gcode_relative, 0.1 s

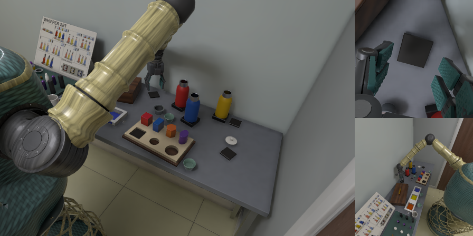R 815 -36 72, 2 1 -100, 75 -66 1, 68. Base. Camera -137 -627 765, 71 32 -63, 48 -87 10

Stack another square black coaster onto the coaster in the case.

G91 G1 X1.1 Y0.7 Z-4.8 A0.0 B0.0 C0.0 S72.2
